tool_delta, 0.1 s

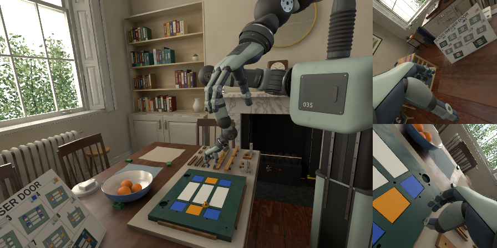R 106 447 944, 1 100 -1, -92 1 40, 21, tips 13 23 104, 20 56 106, 5 56 105, -8 34 55. L 84 55 393, 0 100 0, 90 0 44, 81, tips 13 10 103, 18 -89 104, 3 -89 105, -11 -90 102. Base. Camera 539, -1 23 97, 100 6 0

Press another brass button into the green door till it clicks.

R449504502500499500499t500500500i500500500m500500500r500500500 L500500500500500500500 B500500500
